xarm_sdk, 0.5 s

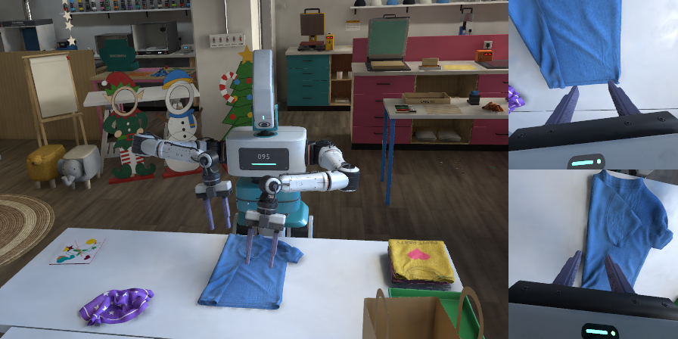R 379 -142 900, 15 14 -98, 2 99 14, 54. L 595 39 884, 33 -13 -93, 2 99 -13, 67. Base. Camera 1928 264 1725, -92 -16 -35, -15 99 -4
right.set_servo_cartesian([379.2, -142.5, 900.1, 171.8, 8.5, 177.4])
right.set_gripper_position(357)
left.set_servo_cartesian([594.6, 38.7, 884.3, -172.2, 19.4, -178.3])
left.set_gripper_position(445)
base.move(0.0, 0.0, 0.0)

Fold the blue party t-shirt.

right.set_servo_cartesian([440.4, -126.9, 898.2, 172.7, 15.1, 177.1])
right.set_gripper_position(324)
left.set_servo_cartesian([526.5, 119.5, 887.0, -170.9, 13.7, -177.4])
left.set_gripper_position(398)
